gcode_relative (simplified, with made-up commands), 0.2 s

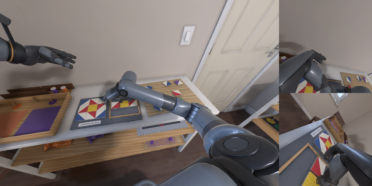R 587 -56 49, 28 -8 -96, 24 97 -1, 61, tips 17 6 124, 27 84 125, 6 84 124, -13 42 59. L 608 78 338, -7 -81 -58, -99 -3 17, 96, tips 17 13 122, 29 -106 124, 6 -107 125, -18 -107 121. Camera 127 -32 530, 68 -29 -68, -39 -92 0

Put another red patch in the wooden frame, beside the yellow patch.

T1 G91 G1 X3.4 Y-26.4 Z25.8 A2.1 B-1.5 C1.0 S83.5
T1 M100 (thumb) 0.0 -5.1 0.0
T1 M100 (index) 1.2 5.9 0.0
T1 M100 (middle) 0.0 5.8 0.0
T1 M100 (ring) 0.1 -0.3 2.4
